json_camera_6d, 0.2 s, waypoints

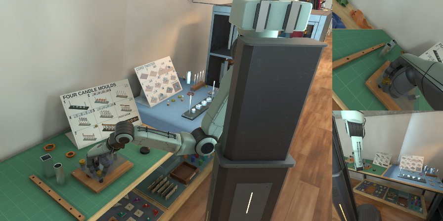R -286 267 1057, -3 88 47, -92 -21 34, 16, tips 19 39 148, 31 74 149, 8 75 149, -13 52 67. Base. Camera 821, 3 -88 -47
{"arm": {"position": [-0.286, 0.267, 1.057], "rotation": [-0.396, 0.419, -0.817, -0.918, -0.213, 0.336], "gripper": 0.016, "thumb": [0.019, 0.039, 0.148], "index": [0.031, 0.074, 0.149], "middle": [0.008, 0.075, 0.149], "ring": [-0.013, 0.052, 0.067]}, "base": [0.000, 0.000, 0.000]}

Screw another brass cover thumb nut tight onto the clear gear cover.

{"arm": {"position": [-0.286, 0.267, 1.057], "rotation": [-0.654, 0.347, -0.672, -0.756, -0.331, 0.565], "gripper": 0.001, "thumb": [0.024, 0.074, 0.133], "index": [0.028, 0.057, 0.143], "middle": [0.007, 0.058, 0.141], "ring": [-0.013, 0.052, 0.067]}, "base": [0.000, 0.000, 0.000]}
